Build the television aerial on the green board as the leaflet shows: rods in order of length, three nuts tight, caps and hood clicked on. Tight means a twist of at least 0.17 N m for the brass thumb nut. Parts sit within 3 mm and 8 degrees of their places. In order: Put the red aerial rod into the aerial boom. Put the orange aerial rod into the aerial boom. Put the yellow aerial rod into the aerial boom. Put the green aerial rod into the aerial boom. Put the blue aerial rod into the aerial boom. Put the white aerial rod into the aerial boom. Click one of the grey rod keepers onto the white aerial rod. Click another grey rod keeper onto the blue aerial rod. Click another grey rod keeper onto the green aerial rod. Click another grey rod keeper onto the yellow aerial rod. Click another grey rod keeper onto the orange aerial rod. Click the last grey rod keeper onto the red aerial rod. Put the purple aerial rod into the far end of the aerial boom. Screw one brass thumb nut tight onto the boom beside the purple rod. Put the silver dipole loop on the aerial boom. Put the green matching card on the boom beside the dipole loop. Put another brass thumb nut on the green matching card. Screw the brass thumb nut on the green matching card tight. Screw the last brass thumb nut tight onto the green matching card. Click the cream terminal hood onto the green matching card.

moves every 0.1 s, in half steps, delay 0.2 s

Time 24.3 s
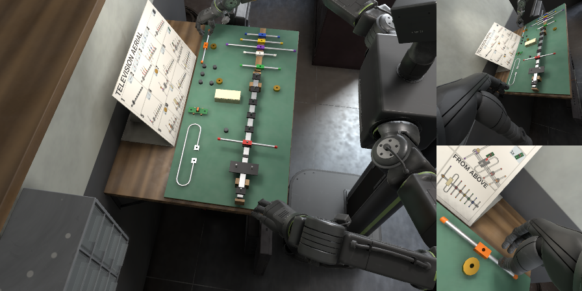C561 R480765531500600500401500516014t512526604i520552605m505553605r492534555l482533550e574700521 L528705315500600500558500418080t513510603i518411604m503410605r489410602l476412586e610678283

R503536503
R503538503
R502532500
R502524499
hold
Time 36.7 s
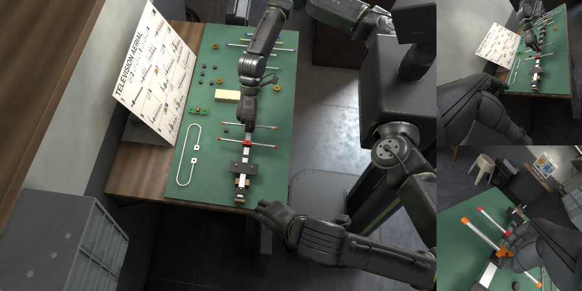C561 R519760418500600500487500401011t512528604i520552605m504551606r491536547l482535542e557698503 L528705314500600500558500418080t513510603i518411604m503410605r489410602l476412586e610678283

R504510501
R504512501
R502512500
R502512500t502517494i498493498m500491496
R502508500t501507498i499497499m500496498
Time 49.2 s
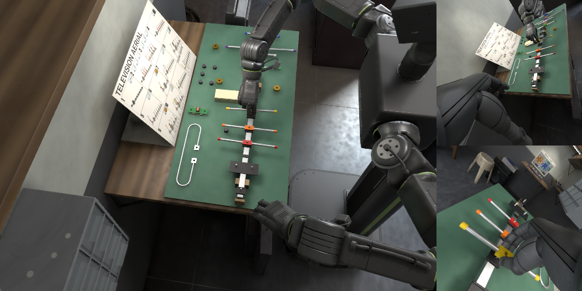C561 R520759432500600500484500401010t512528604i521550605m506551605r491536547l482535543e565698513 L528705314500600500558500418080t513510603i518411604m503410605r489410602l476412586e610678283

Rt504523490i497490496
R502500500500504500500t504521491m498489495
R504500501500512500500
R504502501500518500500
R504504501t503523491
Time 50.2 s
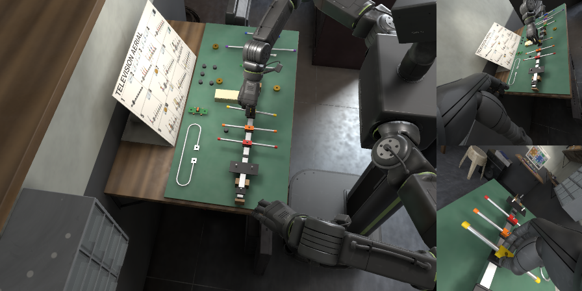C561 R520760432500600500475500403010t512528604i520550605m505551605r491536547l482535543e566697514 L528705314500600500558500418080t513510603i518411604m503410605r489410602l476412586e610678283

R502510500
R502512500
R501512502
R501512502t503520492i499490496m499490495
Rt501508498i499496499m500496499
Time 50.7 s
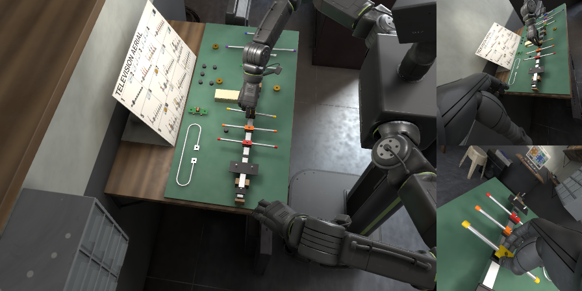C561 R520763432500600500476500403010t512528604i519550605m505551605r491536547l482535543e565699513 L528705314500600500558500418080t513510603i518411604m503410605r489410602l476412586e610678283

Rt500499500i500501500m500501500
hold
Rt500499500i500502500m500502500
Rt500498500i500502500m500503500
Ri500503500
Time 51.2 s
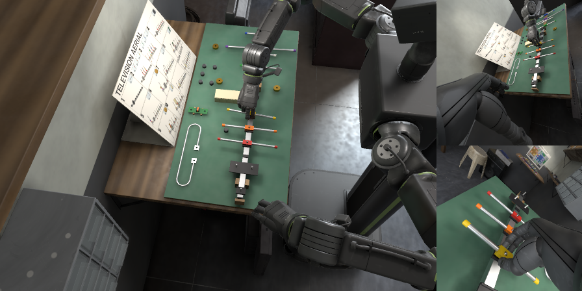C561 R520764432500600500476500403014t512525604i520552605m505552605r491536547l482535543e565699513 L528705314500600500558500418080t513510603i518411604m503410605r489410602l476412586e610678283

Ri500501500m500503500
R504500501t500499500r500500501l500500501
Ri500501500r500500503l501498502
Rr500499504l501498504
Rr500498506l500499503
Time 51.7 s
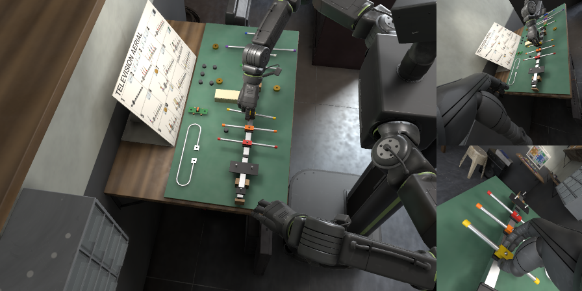C561 R520764432500600500476500403019t512524604i520554605m505556605r491536548l481535543e565699513 L528705314500600500558500418080t513510603i518411604m503410605r489410602l476412586e610678283

Rl500500502
Rl500500503
Rr500500502l500500502
R502498500500492500500
R502496500500482500500t500501500i500499500m500498500l501500502
R502496500500482500500t500504500i500496500m500496500
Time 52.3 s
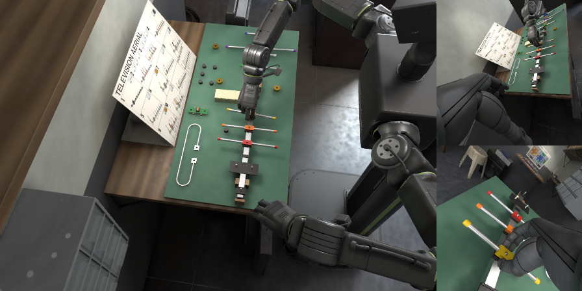C561 R520764432500600500476500403020t512523604i520555605m505556605r491534554l482533548e565699513 L528705314500600500558500418080t513510603i518411604m503410605r489410602l476412586e610678283

Rm500496500
Rt500504500i500496500m500496500
Rt501505498i500498499m500498499
Rt503523491i498490496m499490495r500500498l500500498
Rt505536479i497482492m499483490
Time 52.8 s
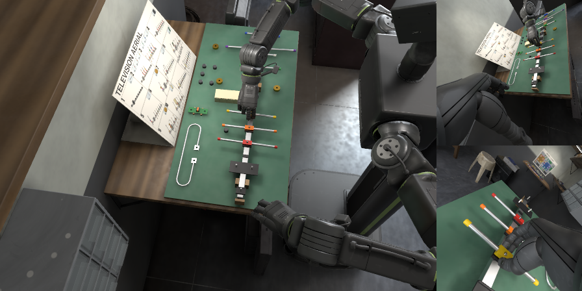C561 R520764432500600500485500401014t512526604i520552605m505552605r491534555l482533550e564701513 L528705314500600500558500418080t513510603i518411604m503410605r489410602l476412586e610678283

Rt506540475i497479491m499481489r500500497
Ri497479490m500481489l501500498
R502496500i498477489m501481489r500500498
Rt505537476m501481490r500500498l501500498
R501496502t504536478i497479490m500482490r500500498l500500498
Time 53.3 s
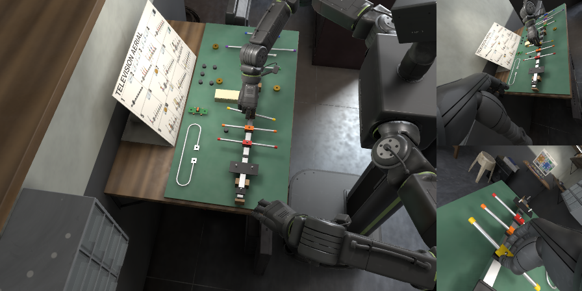C561 R520764432500600500485500401009t513529603i518552605m503550604r491534553l482533548e564701513 L528705315500600500558500418080t513510603i518411604m503410605r489410602l476412586e610678283

Rt503533482i498481492m500484492r500500498
Rt503530485i497483493m499485493r500500498l500500498
Rt503526488i497488495m497487494r500501498
Rt504523490i500489496m498488494r500501498l500501498
Rt503521491m502490495
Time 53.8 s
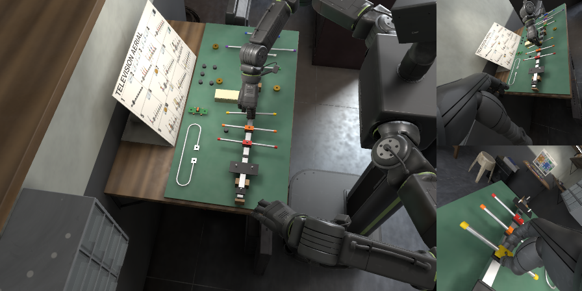C561 R520763433500600500485500401010t511529603i518551605m506551605r492534550l482533545e565701513 L528705314500600500558500418080t513510603i518411604m503410605r489410602l476412586e610678283

R502500500500502500500t502520492i499490496r500501498
R504502501l500501499
R504504501t503522490i498489495m499489494r500501499
R504504501t503524489i498489496m499488494
Rt504527487i497487495m499487493
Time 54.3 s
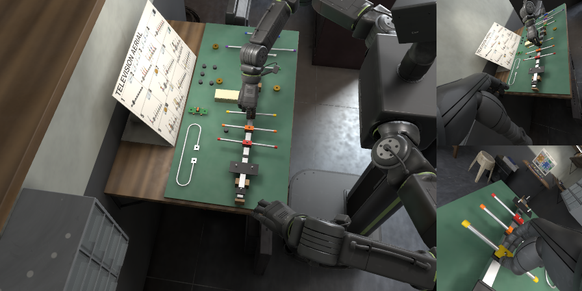C561 R520764432500600500484500401010t512528604i520551605m506551605r492535547l482534543e565701513 L528705314500600500558500418080t513510603i518411604m503410605r489410602l476412586e610678283

Rt505531484i497485494m499484492
hold
hold
Rt503519493i499491497m497491496
Rt500502500i500499500m499499500
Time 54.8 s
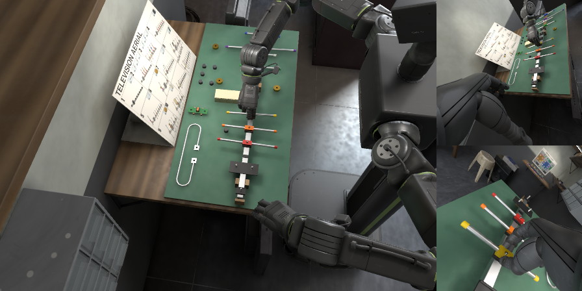C561 R520764432500600500484500401010t511528603i519550604m508551604r492536547l482535542e565701513 L528705314500600500558500418080t513510603i518411604m503410605r489410602l476412586e610678283

Rt500499500i500501500m499501500
Rt500499500i500502500m500502500
R501502502t500499500i500502500m500502500
Rt500499500i500502500m500502500e500494500
Rt500499499
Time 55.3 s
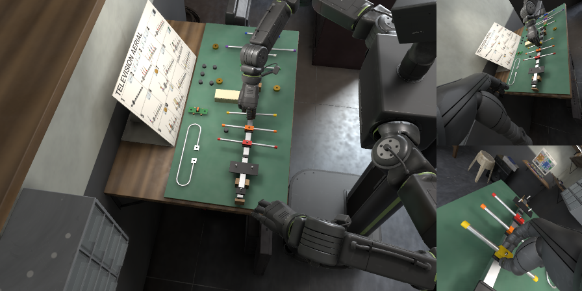C561 R520764432500600500484500401014t511526604i519552605m507553605r492536547l482535542e565701513 L528705314500600500558500418080t513510603i518411604m503410605r489410602l476412586e610678283

Rm500502500
Ri500499500
hold
Rt501499501i500501500r500498502l500500501
Ri500501500
Rt501499501
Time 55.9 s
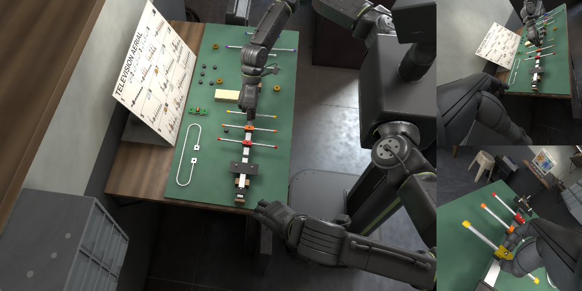C561 R520765432500600500484500401017t511525603i519553605m507555604r492536547l482535542e564700513 L528705314500600500558500418080t513510603i518411604m503410605r489410602l476412586e610678283

Ri500501500m499500500r500500502l501498503
R504488507r500501504l500499503
R507468520m499500500r500500504l501499505
R512456546t500499500m499500500r500500502
R517464582m499500500r500500502l501499503
R523480612m500500501r500500502l500500501e578504562
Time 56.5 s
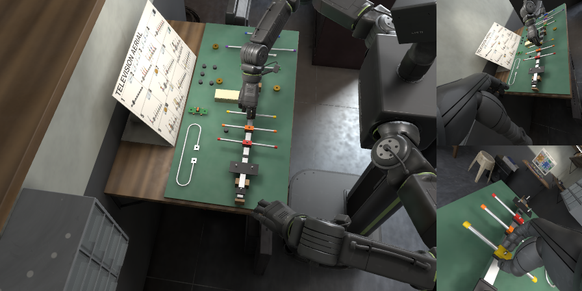C561 R521762434500600500484500401019t512523604i519555605m506555604r492534552l482533547e566699514 L527705314500600500558500418080t513510603i518411604m503410605r489410602l476412586e610678283

R527492628t501500500l500500501e590504563
R528496632r500500502
R529498630
R527500628
R526504625500498500500
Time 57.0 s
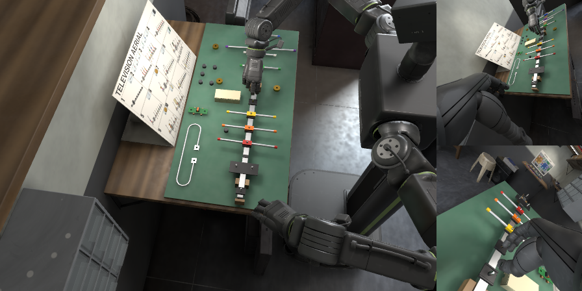C561 R525758457500600500484500401020t513523604i519555605m506556605r492534555l482533550e583700527 L528705315500600500558500418080t513510603i518411604m503410605r489410602l476412586e610678283

R524508617e561508521
R521514602e548502514
R517520582
R512526561
R510526537
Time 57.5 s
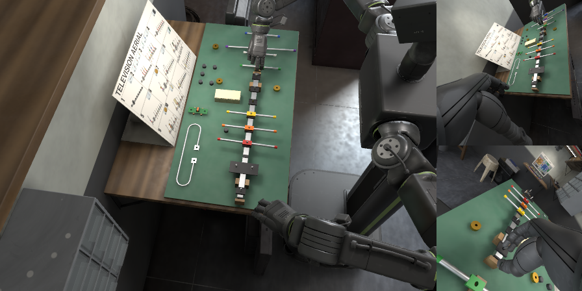C561 R530759484499600499484499401020t513523604i519555605m506556605r492534556l482533550e600702534 L528705315500600500558500418080t513510603i518411604m503410605r489410602l476412586e610678283

R506516520
hold
hold
hold
hold
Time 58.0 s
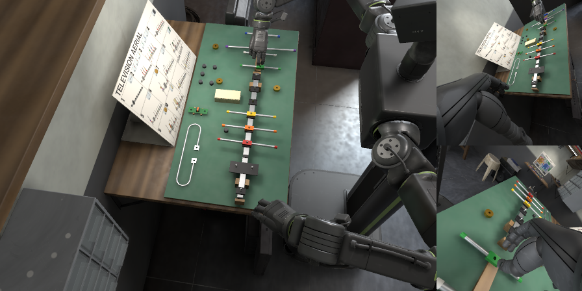C561 R532763493500600499484499401020t513523604i519555605m506556605r492534556l482533550e603704534 L528705315500600500558500418080t513510603i518411604m503410605r489410602l476412586e610678283

hold
R502500499
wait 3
R502512499
R502526500
R502536500
R502536500
R502530499500498500500
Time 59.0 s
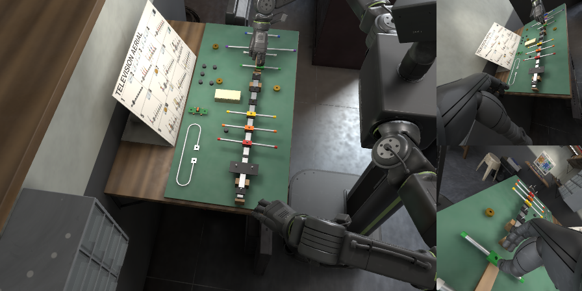C561 R532765493500600500484500401020t513523604i519555605m506556605r492534556l482533550e602704534 L528705315500600500558500418080t513510603i518411604m503410605r489410602l476412586e610678283

R502524499
hold
hold
R502500500
Rt500502500i501499500m500497500
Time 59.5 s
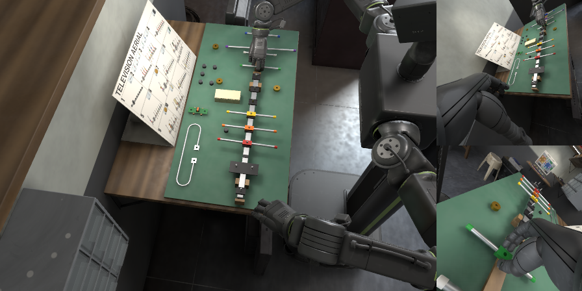C561 R532772493500600500485500401020t513523604i519555605m506556605r492534556l482533550e601706534 L528705315500600500558500418080t513510603i518411604m503410605r489410602l476412586e610678283

Rt500504500i501497500m500494499
Rt500504500m500495499
Rt500504500i500496500m500497500
Rt500507498m499497499
Rt502524490i498490496m499489494r500500498l500500499
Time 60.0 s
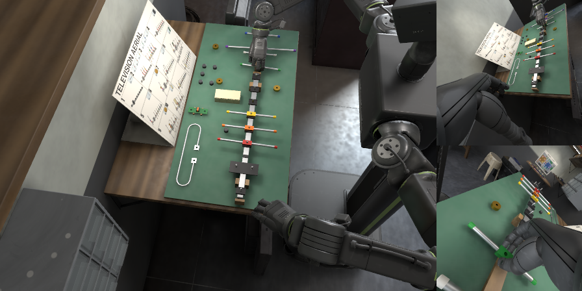C561 R532772493500600500485500401014t513525604i520553605m506551605r492534556l482533550e601706534 L528705315500600500558500418080t513510603i518411604m503410605r489410602l476412586e610678283

Rt505537479i497482492m498481489l500500498
Rt505537478i497481491m499480489r500500497l501500498
R502494500t505538477i496480491m498479488l501500498
R501468494t505536478i494483492m497479488r500500498l501500498
R498440483t507533483i493488495m499482491r500500498l500500498
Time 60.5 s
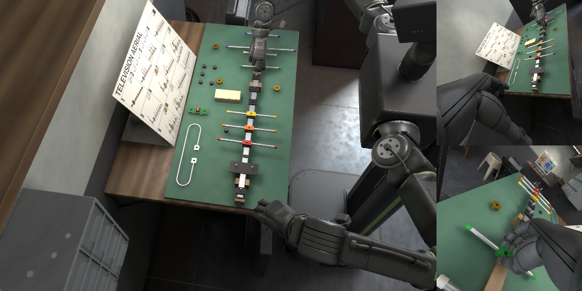C561 R532772493500600500485500401009t512528604i525549604m506551605r492534553l482533548e601706534 L528705315500600500558500418080t513510603i518411604m503410605r489410602l476412586e610678283

R493428453t508527487i496490496m499485493r500500498l500500498
R484434420t507523490i496492497m499487494r500500498l500500498e467476492 Le498502500
R478454392500502498500t505519492i498492497m500489495r500500498e443476482
R475472379t503517493i498492497r500500498l500501498
R478488376t501516494r500501498
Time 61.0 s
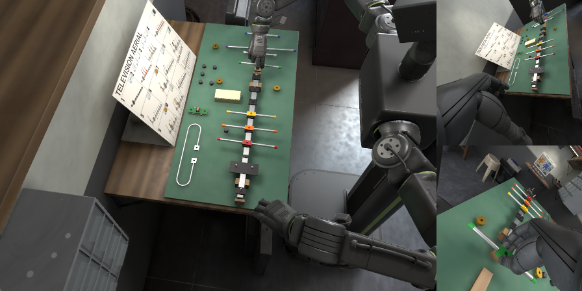C561 R530760483500600500485500401010t514528604i520552605m506551605r492534550l482533545e599703533 L528705315500600500558500418080t513510603i518411604m503410605r489410602l476412586e610678283

R479496380t501519493i498489496m498489495
R482500393t502524489i498487495m498487493l500501499
R485502408t502527488i498486495m499487493r499501499e437492464
R489504427t502528487i498485494m499486493e448488467
R491506444t502530485i498484493m499485492e461494474
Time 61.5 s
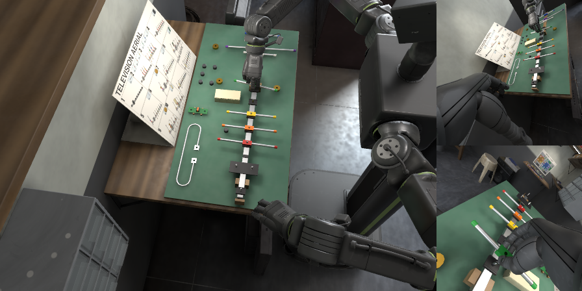C561 R525758456501600501484501401010t514528604i519552605m505549605r492535548l482535543e582700527 L528705315500600500558500418080t513510603i518411604m503410605r489410602l476412586e610678283

R495504468i498485494m499485493r500501499
Rt502530486m502487493
R502500499500500502500t502529486
Rt501527488i498487495m500487493
Rt501525489i498489496m498488494
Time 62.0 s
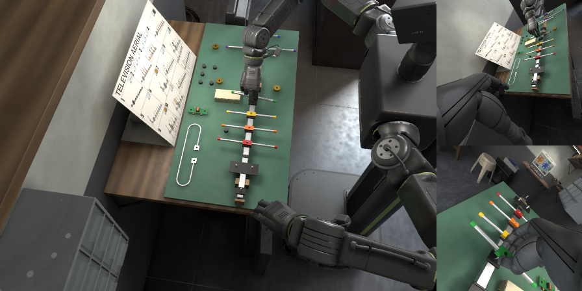C561 R523758447501600500484500401010t514527604i520551605m506549605r492536547l482535543e574699521 L528705314500600500558500418080t513510603i518411604m503410605r489410602l476412586e610678283

Rt500521492i498491497m498490496
R500500500500490500500t501520493i498492498m497490496
R500502500500482500500t501518493i498492497
R500506500500484500500t501517494m499490495
R502508500t501515495i499493498m500491496
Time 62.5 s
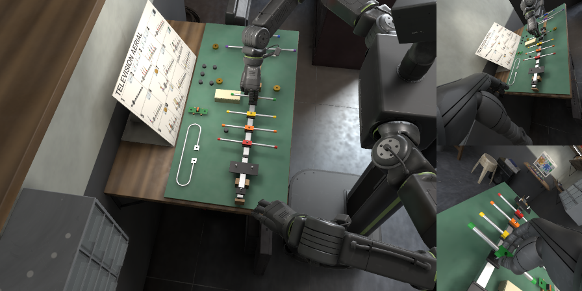C561 R523759447500600500488500401011t513527604i520551605m505550606r492536547l482535543e574699521 L528705314500600500558500418080t513510603i518411604m503410605r489410602l476412586e610678283

R502510500t501518494i499491497m500490495
R502508500t502521492m499489494
R502508500
R502508500t501520492m500489495
R504510501t501521492
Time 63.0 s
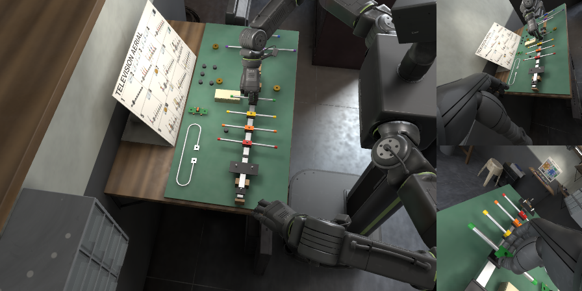C561 R522761446500600500493500400011t513527604i520551605m505550605r492536547l482535543e573701520 L528705314500600500558500418080t513510603i518411604m503410605r489410602l476412586e610678283

R501512502
R501516502
R502514500t501519493m498490495
R502510500t501510497i499496499m499495498
Rt500499500i500501500m501500500
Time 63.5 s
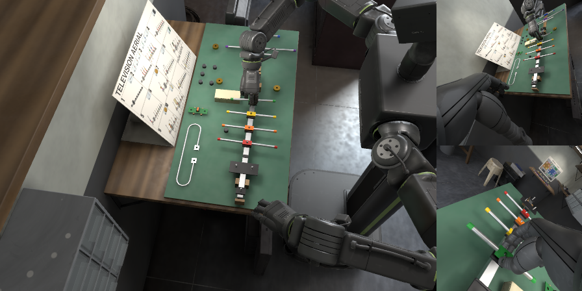C561 R522763446500600500493500400011t512527604i520551605m507550605r492536547l482535543e573702520 L528705315500600500558500418080t513510603i518411604m503410605r489410602l476412586e610678283

Rm501501500
Rt500499500i500502500m500502500
Rt500499500i500503500m500503501
Rt499498500i500504500m500505501
Rt499498499i500502500m501505501
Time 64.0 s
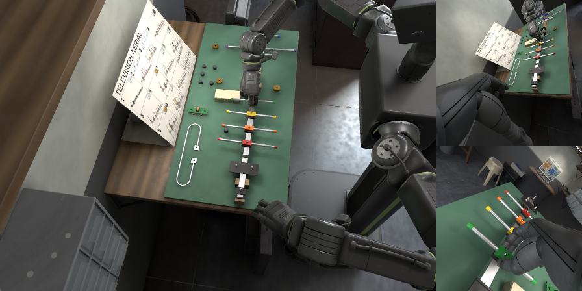C561 R522764446500600500493500400015t513524605i520552605m506551605r492536547l482535543e572703520 L528705314500600500558500418080t513510603i518411604m503410605r489410602l476412586e610678283

Rm501506501
Rm500503500r500499503l500499503
Rt500500501m499501499
Ri500501500r500498506l500498505
Rm499499500r500500503l500499503
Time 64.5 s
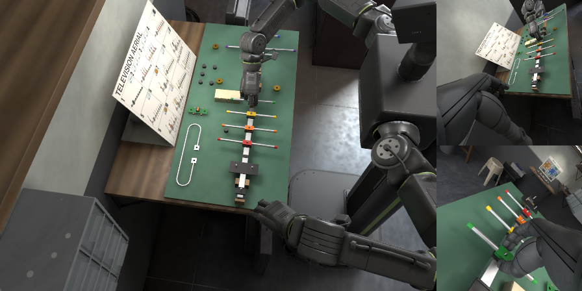C561 R522765446500600500493500400021t512522604i520555605m507557605r492535548l482534544e572703520 L528705314500600500558500418080t513510603i518411604m503410605r489410602l476412586e610678283

Rr500500502l500500503
Rr500500502l501500501
Rl501500501
Rl500500501
R502498500500506502500r500500502l500500501
R504498501500516502500t500503499l500500501
R503498503500516500500t500507499i500496500m499495500
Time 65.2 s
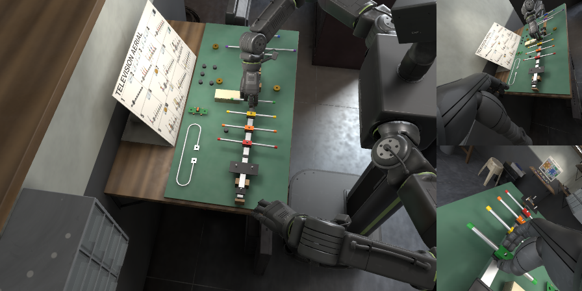C561 R522764446500600500493500400021t512522605i520556605m506556605r492534554l482533549e572703520 L528705314500600500558500418080t513510603i518411604m503410605r489410602l476412586e610678283

R503498503500510500500
Rt501500500i500496500m500495500
Rt501501500i499500500m500499500
Rt502519493i499492497m500491495r500500499l500500499
Rt504535482i498484493m499484491r500500497l501500498
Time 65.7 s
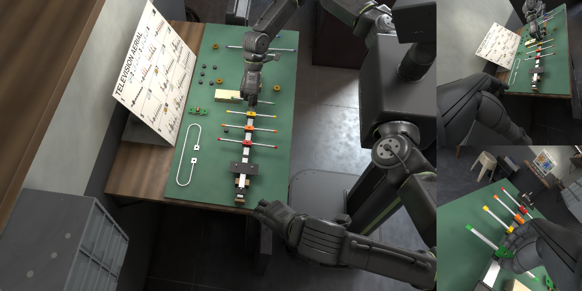C561 R523764447500600500484500401014t512526605i520553605m505552606r492534555l482533550e574702521 L528705315500600500558500418080t513510603i518411604m503410605r489410602l476412586e610678283

Rt506540475i497481491m499480488
Rt506538476l501500498
Rt506538477m499478487r500500498l500500498
R500496500i502481492r500500498
Rt506536478i503482492m500479488r500500498l500500498
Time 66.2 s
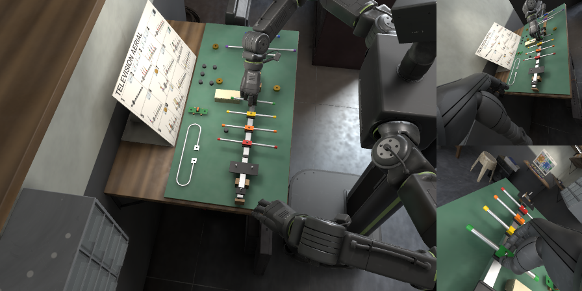C561 R523764447500600500484500401010t512529604i515551604m504552605r492534553l483533548e574702521 L528705315500600500558500418080t513510603i518411604m503410605r489410602l476412586e610678283

Rt506535480i503483493m500480489r500500498
Rt505533482i502485494m500481490r500500498l500501498
R502496500t504530485i498487495m499482490r500500498
Rt504527488i499489496m500484492r500501498l500501498
Rt503524489i499490496m502485492
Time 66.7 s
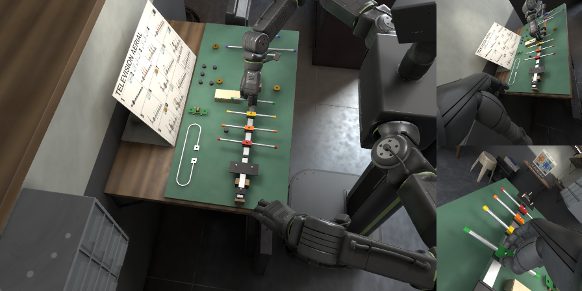C561 R523764447500600500484500401010t512529604i519551604m504552606r492534550l482533545e574702521 L528705315500600500558500418080t513510603i518411604m503410605r489410602l476412586e610678283

Rt503524490l500501499
Rt502523491i499491497m500486493r499501499
R502498500499504498500t501522491i499491497
R501498502498512491500
R501500502499516487500m499488494r500501499e497490497
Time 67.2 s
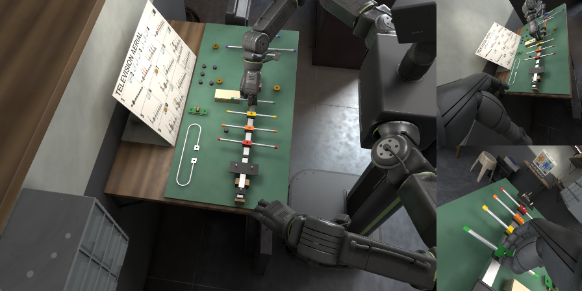C561 R522764447500600500484500401010t512528604i519551604m505552605r492535548l482535543e574702521 L528705315500600500558500418080t513510603i518411604m503410605r489410602l476412586e610678283

Rt502524490i499490497m499487494
Rt502525489i499490496m499486493
R502502500
Rt502524489
R502502500i498491497
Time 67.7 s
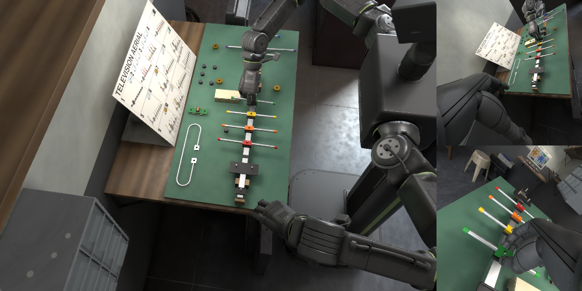C561 R522764447506600499477501403010t512528604i520551605m505552605r491536547l482535543e573701521 L528705314500600500558500418080t513510603i518411604m503410605r489410602l476412586e610678283

Rt502525488i498490496
Rt502526488
Rt503527487i499489496m499486493
Rt503528486i499488495m499485492
Rt501518493i499493498m499491496
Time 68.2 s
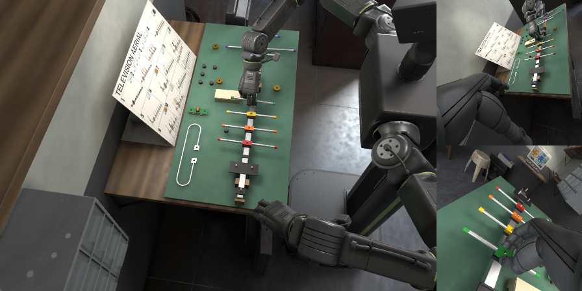C561 R522764447506600499477501403010t512528604i519551604m505551605r491536547l482535543e573701521 L528705314500600500558500418080t513510603i518411604m503410605r489410602l476412586e610678283

Rt500503499i499499499m500498499
Rt500499500i499501500m500501500
Rt500499500i500502500m500502500
Rt500499499i500502500m500503500
Rt500499499i500503500
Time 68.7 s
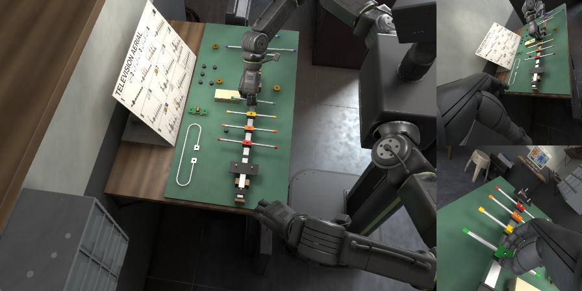C561 R522764447506600499477501403013t512526604i519551604m506552604r491536547l482535543e573701521 L528705314500600500558500418080t513510603i518411604m503410605r489410602l476412586e610678283

Rt500499500i500502500m500503501
Ri500499500m500503501
hold
Ri500499500m500503501
Rt500499500i500501500m500500501r500499503l501498502
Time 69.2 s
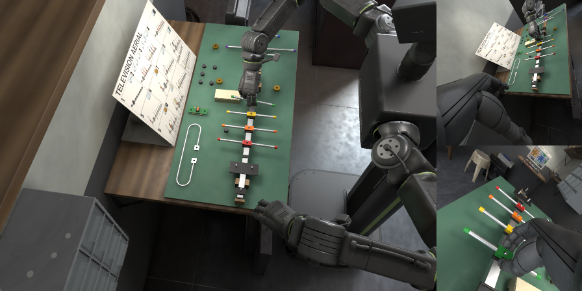C561 R522764447506600499477501403017t512524604i519554604m505554604r491536547l482535543e573701521 L528705314500600500558500418080t513510603i518411604m503410605r489410602l476412586e610678283

Ri500502500l500499502
R503494505i500502501r500498506l500499505
R505476514r500500504l500499504
R507460532i500501501r500500502l500500502
R513462565r500500502l500500501
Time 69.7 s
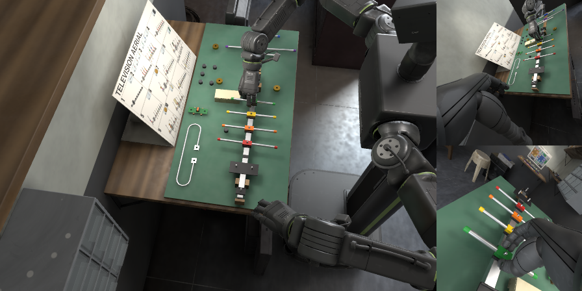C561 R522764447506600499477501403019t512523604i519555605m505556606r492535550l482534545e573701521 L528705314500600500558500418080t513510603i518411604m503410605r489410602l476412586e610678283

R518474597500498502500l500500501
R522488616
R522494622500496502500r500500502l501500501e576504537
R522498624l501500501
R522498622502496500500
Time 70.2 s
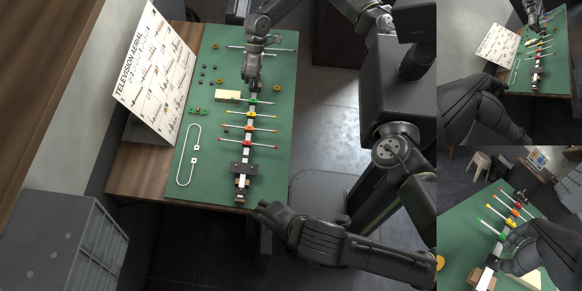C561 R525758462504600499478500403019t512523604i519556606m505556606r492534554l481533549e585701528 L528705314500600500558500418080t513510603i518411604m503410605r489410602l476412586e610678283

R522500622
R524500623501498502500
R524500625501498502500r500499500
R522500624501496502500
R522502624e527500508
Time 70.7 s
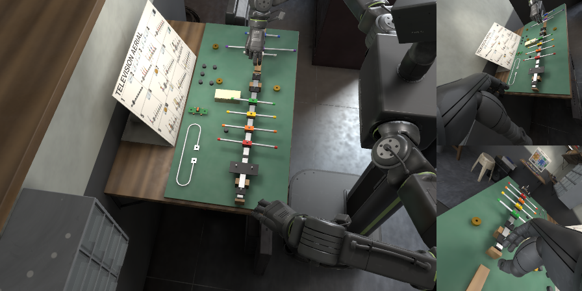C561 R529757490503600499480500402019t512523604i519556606m505556606r492534555l482533550e600702534 L528705315500600500558500418080t513510603i518411604m503410605r489410602l476412586e610678283

R522502622502496500500e519498505
R521504618501498502500e511500505
R519508609501498502500e502496500 Le498504500
R517512594e490484498 Le498504500
R514518579504498501500e482474496 Le498502500
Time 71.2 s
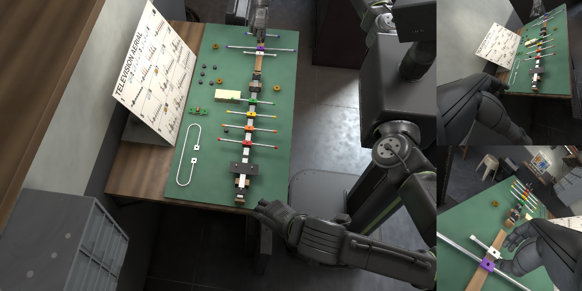C561 R534758518501600499482499402019t512523604i519556606m505556606r492533555l482533550e607703535 L528705315500600500558500418080t513510603i518411604m503410605r489410602l476412586e610678283

R512522561504498501500e482482496
R509524541e484492496
R507518522
hold
hold
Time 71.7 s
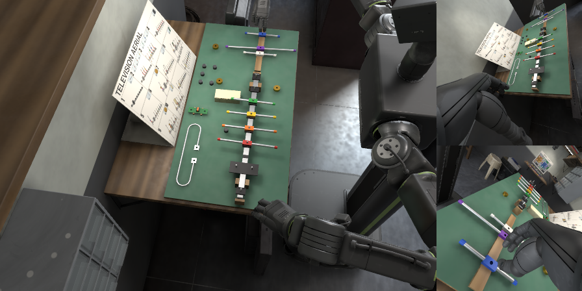C561 R537762535500600499483499401019t512523604i519556606m505556606r492533555l482533550e604700535 L528705315500600500558500418080t513510603i518411604m503410605r489410602l476412586e610678283

hold
R500500498
R500512498
R500526498
R502534499
R502536500
